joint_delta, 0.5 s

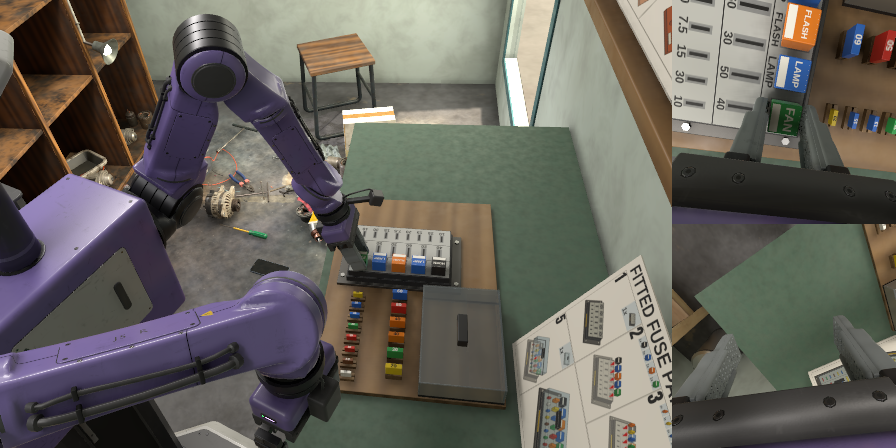R joints 140 6 55 78 115 98 -158, 489 2 293, 0 0 -100, 0 100 0, 94. L joints 156 4 -43 141 100 -22 74, 327 450 70, 32 11 -94, 32 -95 0, 34. Torso joints 748. Base. Camera 701 -223 905, -39 61 -69, 88 47 -7

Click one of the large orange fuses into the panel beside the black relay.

R500503500504500497502500 L516437486507400457641501 B500500500
